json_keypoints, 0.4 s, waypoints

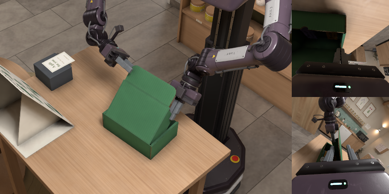R 408 -100 220, 13 98 -12, 72 -1 69, 40. L 423 102 130, 68 -1 -73, 1 100 0, 2. Base. Camera 1365 726 1385, -55 -43 -72, -64 76 3
{"right": {"points": [392.1, -217.7, 234.9, 386.0, -99.4, 199.5, 429.3, -99.9, 240.7]}, "left": {"points": [341.1, 102.2, 217.5, 423.4, 112.4, 130.0, 423.1, 90.7, 129.9]}, "base": [0.0, 0.0, 0.000]}

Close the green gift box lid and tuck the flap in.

{"right": {"points": [392.2, -217.8, 234.8, 400.5, -99.7, 213.1, 415.0, -99.8, 226.9]}, "left": {"points": [342.2, 103.0, 217.0, 424.0, 112.0, 129.0, 423.7, 91.8, 129.0]}}
